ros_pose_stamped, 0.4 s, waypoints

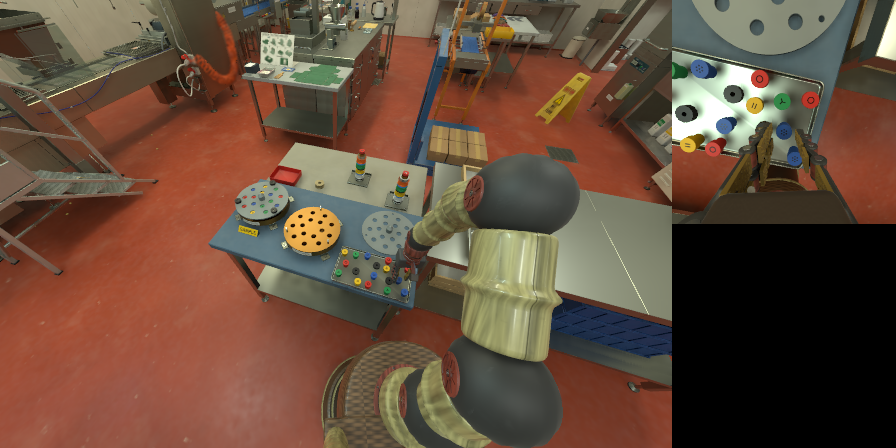R 437 -84 913, 1 0 -100, -8 -100 0, 36. Camera 52 189 1761, 61 -2 -79, -2 -100 0
pose: {position: {x: 0.4369, y: -0.0838, z: 0.9134}, orientation: {x: 0.999, y: -0.041, z: 0.003, w: 0.000}}
gripper: {position: 0.0358}

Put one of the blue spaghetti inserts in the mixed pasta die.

pose: {position: {x: 0.4372, y: -0.0833, z: 0.8960}, orientation: {x: 0.999, y: -0.041, z: 0.005, w: 0.001}}
